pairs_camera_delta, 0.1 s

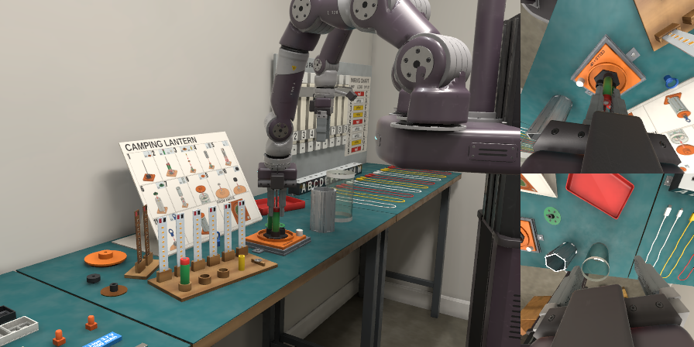R 202 -119 1534, -2 98 18, 25 -17 95, 94. L 41 94 1225, -1 93 38, -100 -2 2, 17. Base. Camera 407, 2 -98 -18

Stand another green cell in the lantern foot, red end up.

R: position x=+0 y=+0 z=+0 | L: position x=+0 y=+5 z=+1 rotation rx=+0.1 ry=+0.0 rz=+0.1 grip=-17 | base forward=+0 left=+0 turn_left=+0.0
